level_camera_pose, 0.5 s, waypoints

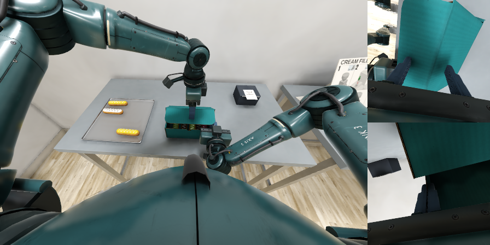R 126 410 352, 8 15 99, -100 -3 8, 1. L 32 344 358, 0 100 3, 4 -3 100, 70. Base. Head 4 50. Camera 523, 0 77 64, 100 0 0
R532602338508515599400497508001 L508586340500600503504497600070 B500500500 E500500

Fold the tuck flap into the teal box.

R532602338508515599400497509000 L508591341501597526504474597070
